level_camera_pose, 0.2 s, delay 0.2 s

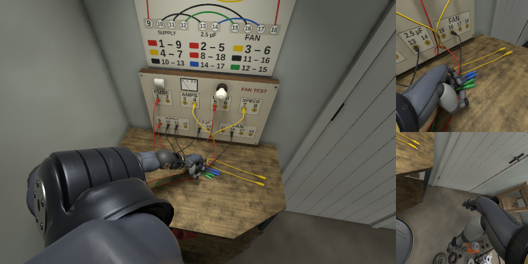R 361 568 -24, -7 99 -13, 68 14 72, 96, tips 15 -12 123, 21 106 124, 4 106 125, -13 107 122, -28 104 102. L 18 692 416, 41 88 -23, -50 1 -87, 7, tips 17 -31 106, 18 -62 108, 7 -44 74, -10 -40 66, -22 -39 59. Base. Head 49 46. Camera 728, 0 72 70, 100 0 0
R590642244493599487568514572096t500500500i500500500m500500500r500500500l500500500 L504673354541588477450501413007t500500500i500500500m500500500r500500500l500500500 B500500500 E500500

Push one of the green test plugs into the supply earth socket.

L510678353550586490447521418007t500501500r500500499 E499500
